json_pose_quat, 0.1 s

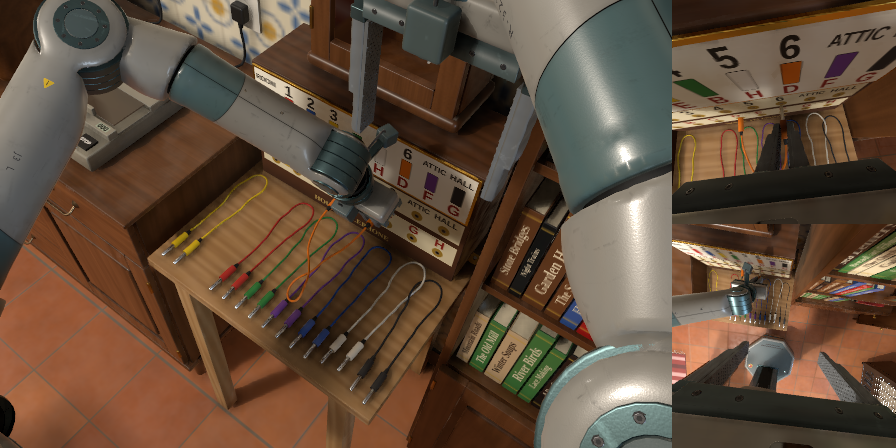R 529 -61 550, 0 0 -100, 6 -100 0, 128. L 718 101 137, 45 2 -89, 5 -100 0, 12. Base. Camera 183 -230 917, 48 37 -79, 64 -77 3
{"right": {"position": [0.529, -0.061, 0.550], "rotation": [0.002, 1.000, 0.028, 0.000], "gripper": 0.128}, "left": {"position": [0.718, 0.101, 0.137], "rotation": [0.006, -0.972, -0.027, -0.234], "gripper": 0.012}, "base": [0.000, 0.000, 0.000]}

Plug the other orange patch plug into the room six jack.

{"left": {"position": [0.726, 0.102, 0.137], "gripper": 0.000}}
